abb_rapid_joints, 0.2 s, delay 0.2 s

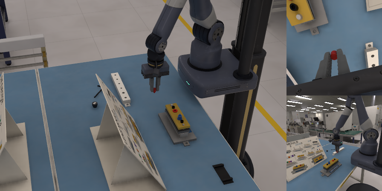R joints -22 29 118 -1 33 112, 346 113 907, 0 -1 -100, 100 1 0, 15. Torso joints 543. Base. Camera 830 1494 1910, -24 -78 -58, -96 29 1
MoveAbsJ [-21.8,29.3,118.2,-1.0,32.5,111.9], vmax, fine, tool0;
g_MoveTo 14.6;
Set_torso [542.8];
Set_base [0.0,0.0,0.0];

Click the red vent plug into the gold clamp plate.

MoveAbsJ [-38.9,29.4,115.3,0.0,35.2,128.9], vmax, fine, tool0;
g_MoveTo 0.0;
Set_base [-0.1,0.0,0.0];
